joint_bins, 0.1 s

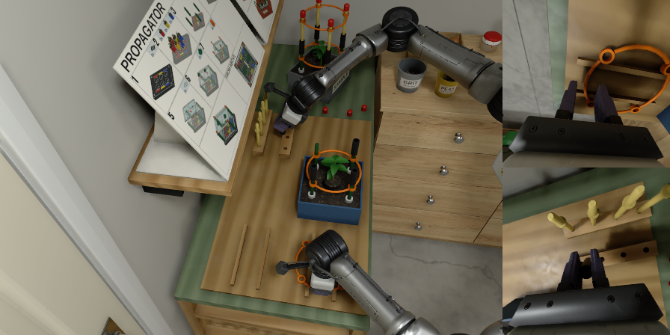R joints 104 57 -117 92 70 -58 63, 631 -419 122, 47 -17 -87, -33 -94 0, 17. L joints 79 25 -85 83 80 -90 43, 586 103 63, 0 0 -100, -26 -97 -1, 30. Torso joints 252. Base. Camera 726 545 1093, 1 -63 -77, -100 7 -7

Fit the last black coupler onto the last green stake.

133 127 131 138 127 117 138 0 128 128 128 128 128 128 128 82 128 128 128 128
